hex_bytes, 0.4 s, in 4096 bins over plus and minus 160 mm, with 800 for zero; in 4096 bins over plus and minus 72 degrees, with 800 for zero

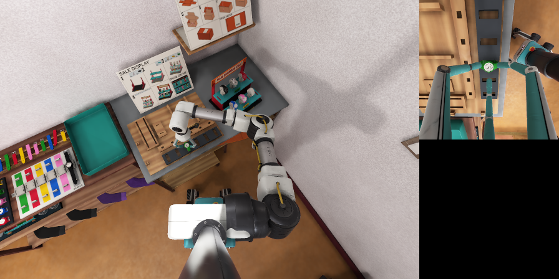R -138 1062 383, 0 100 1, 0 1 -100, 44, tips 0 -28 199, 24 14 199, -24 14 199. Base. Camera 1154, 0 93 36, 100 0 0

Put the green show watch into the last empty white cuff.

7FE7F589D800800800C00800800800800800800800800800800800800
